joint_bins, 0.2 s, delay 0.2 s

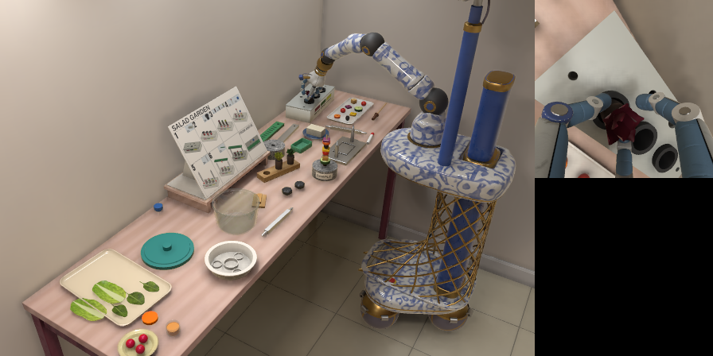R joints -2 52 -28 76 43 37 22, 709 -149 962, 41 -3 -91, 38 -90 21, 34, tips 0 -25 147, 21 12 147, -21 13 146. Torso joints 590. Base. Camera -441 2019 2074, 45 -70 -55, -84 -54 0

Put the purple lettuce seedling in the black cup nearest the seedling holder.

128 128 128 128 128 128 128 68 128 126 128 130 129 128 127 129 128 128 128 128 128
